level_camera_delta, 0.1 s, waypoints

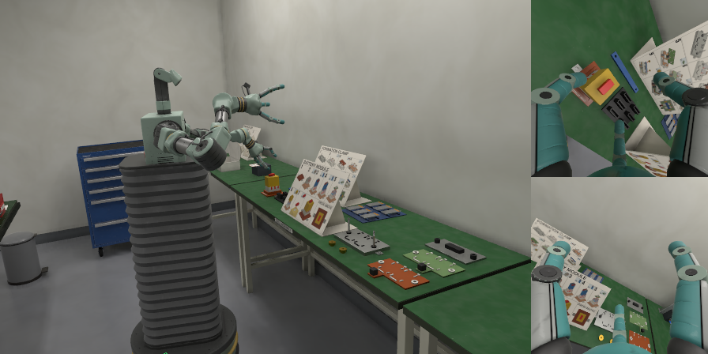R 39 117 1708, 88 7 47, 47 -3 -88, 142, tips 0 -82 147, 71 41 147, -71 41 147. L -14 505 2378, 60 77 23, 72 -64 27, 104, tips 0 61 147, 52 -30 147, -52 -30 147. Base. Camera 1504, -1 24 97, 100 6 0

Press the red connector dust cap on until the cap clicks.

R500500500 L458421485500500500506t500502500i503498499m497499499 B500500500
